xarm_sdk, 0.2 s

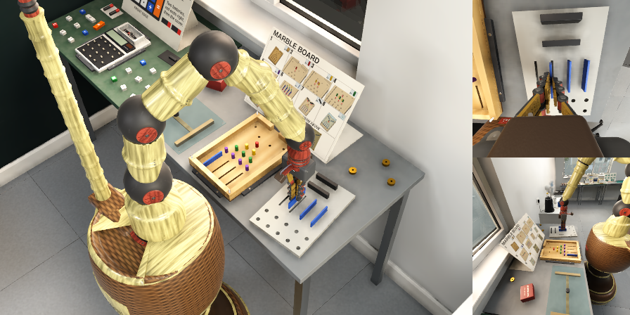R 421 -189 63, 1 0 -100, 5 -100 0, 4. Camera -386 -840 1499, 42 48 -77, 71 -70 -5
arm.set_servo_cartesian([421.1, -189.2, 63.1, 180.0, -0.3, 2.9])
arm.set_gripper_position(24)

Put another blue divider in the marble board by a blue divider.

arm.set_servo_cartesian([413.5, -157.4, 80.6, 180.0, -0.2, 2.1])
arm.set_gripper_position(0)
